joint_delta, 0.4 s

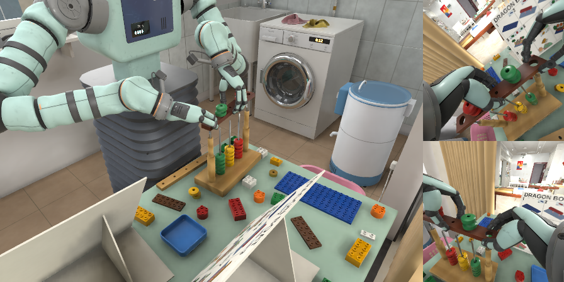R joints 24 61 -44 131 33 -42 102, 403 -103 951, 7 71 -70, 99 3 13, 22, tips 13 21 104, 20 54 105, 5 57 105. L joints 39 11 -43 121 61 -141 117, 399 -4 954, -3 -13 -99, -100 -2 3, 24, tips 12 -21 104, 20 -58 106, 5 -58 105. Torso joints 289. Base. Camera 832 -581 1320, -55 63 -55, 76 65 -3

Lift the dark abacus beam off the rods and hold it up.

R499500500500499499500503t500498500i500503500m500501500 L500500501501502499500485t501477493i498514496m500511496 B500500500
